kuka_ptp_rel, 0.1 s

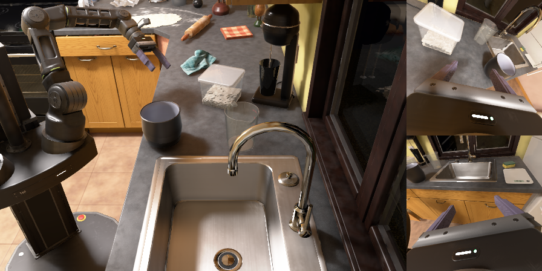R joints 67 7 33 107 46 70 56, 492 -290 1077, 46 76 -46, 88 -47 10, 110. L joints 17 -50 -65 110 11 67 109, 113 576 1092, 84 5 -55, 26 -91 31, 92. Torso joints 540. Camera 1251 -193 1758, -60 52 -60, 67 74 -4

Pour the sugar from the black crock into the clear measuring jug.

R: PTP_REL {A1 0.01, A2 0.01, A3 0.00, A4 0.09, A5 0.01, A6 -0.07, A7 -0.10}
L: PTP_REL {A1 1.80, A2 1.64, A3 5.15, A4 1.77, A5 -0.95, A6 -2.59, A7 3.49}
L: GRIP(52.3)
